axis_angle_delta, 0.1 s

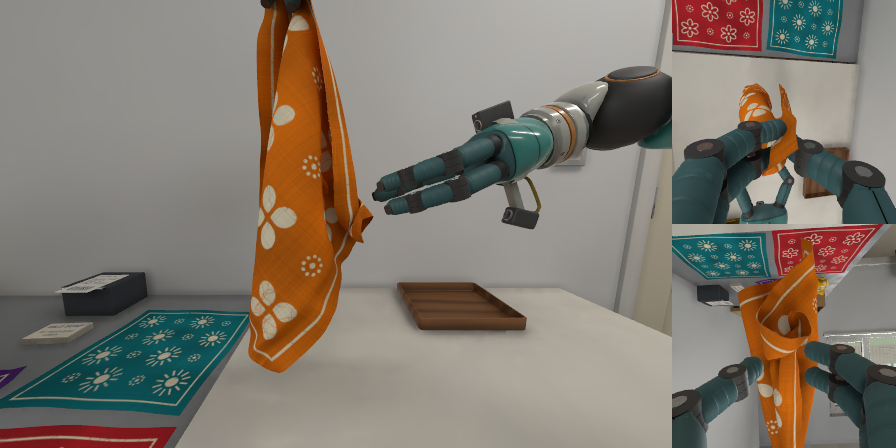R 452 -58 1082, 0 94 -34, -100 -1 0, 32, tips 0 -25 146, 12 24 147, -12 24 147. L 449 51 1265, 22 14 -97, 98 -1 22, 0, tips 0 4 143, 12 -6 145, -12 -6 145. Base. Head 0 8. Camera 200 0 1084, 99 0 -14, 0 -100 0

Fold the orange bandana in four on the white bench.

right position: 0.2 1.2 2.1; rotation: -0.96 0.26 0.11 0.1; gripper: 3.2; thumb: 0.0 0.0 0.0; index: 0.0 0.0 0.0; middle: 0.0 0.0 0.0
left position: 0.0 0.0 0.0; thumb: 0.0 -1.0 -0.5; index: 0.0 0.9 -0.4; middle: 0.0 0.8 -0.4
base: 0.0 0.0 0.0
